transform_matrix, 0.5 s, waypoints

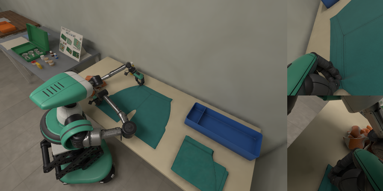R 301 107 820, 0 -1 -100, -28 96 -1, 0, tips 14 48 123, 22 52 126, 3 50 125, -12 50 121, -28 52 109. L 738 151 816, 3 -7 -100, -61 79 -7, 0, tips 15 -49 120, 23 -58 125, 4 -57 125, -12 -52 122, -27 -54 109. Base. Camera 228 -731 1761, 36 57 -74, 85 -52 1
right matrix: -0.959 -0.284 0.000 0.301 -0.284 0.959 -0.012 0.107 0.004 -0.011 -1.000 0.820; gripper: 0.000; thumb: 0.014 0.048 0.123; index: 0.022 0.052 0.126; middle: 0.003 0.050 0.125; ring: -0.012 0.050 0.121; little: -0.028 0.052 0.109
left matrix: -0.795 -0.606 0.029 0.738 -0.606 0.792 -0.071 0.151 0.020 -0.074 -0.997 0.816; gripper: 0.000; thumb: 0.015 -0.049 0.120; index: 0.023 -0.058 0.125; middle: 0.004 -0.057 0.125; ring: -0.012 -0.052 0.122; little: -0.027 -0.054 0.109
base: 0.000 0.000 0.000

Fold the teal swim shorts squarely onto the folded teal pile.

right matrix: -0.959 -0.285 -0.002 0.303 -0.285 0.958 -0.020 0.106 0.008 -0.018 -1.000 0.824; gripper: 0.010; thumb: 0.015 0.034 0.124; index: 0.021 0.060 0.125; middle: 0.004 0.058 0.125; ring: -0.012 0.060 0.122; little: -0.027 0.062 0.109
left matrix: -0.792 -0.610 0.019 0.738 -0.610 0.789 -0.068 0.151 0.027 -0.065 -0.998 0.811; thumb: 0.021 -0.079 0.100; index: 0.019 -0.033 0.113; middle: 0.005 -0.045 0.119; ring: -0.012 -0.051 0.122
